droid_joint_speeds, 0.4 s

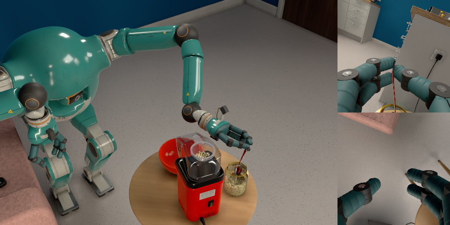R joints 140 77 -70 109 112 -104 -42, 501 -191 221, -5 -1 -100, -33 94 0, 34, tips 0 -26 145, 12 25 147, -12 25 147. L joints -34 142 49 94 -8 -58 -118, 783 350 182, 98 18 -3, 18 -93 30, 0, tips 0 6 144, 12 -6 145, -12 -6 145. Torso joints 142. Camera 1370 -345 1024, -65 44 -62, 57 82 -2

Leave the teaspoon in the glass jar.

[-0.01, 0.00, 0.00, 0.00, 0.00, 0.01, 0.00, 0.73, 0.000, 0.000, 0.000, 0.000, 0.000, 0.000, 0.000, 0.000, 0.000, -0.25, 0.06, 0.11, -0.10, -0.12, -0.05, 0.16, 1.00, 0.000, 0.000, 0.000, 0.000, 0.000, 0.000, 0.000, 0.000, 0.000, 0.003]
